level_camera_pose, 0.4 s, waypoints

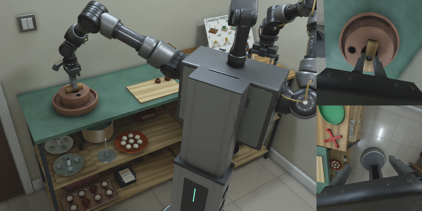R 524 685 1315, 0 100 0, 85 0 -52, 110. L -415 839 1352, 0 100 0, -57 0 82, 25. Camera 961, 2 58 82, 100 -3 0
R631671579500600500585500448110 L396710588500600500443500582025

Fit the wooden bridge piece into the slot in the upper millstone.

L396712588500600500443500582013
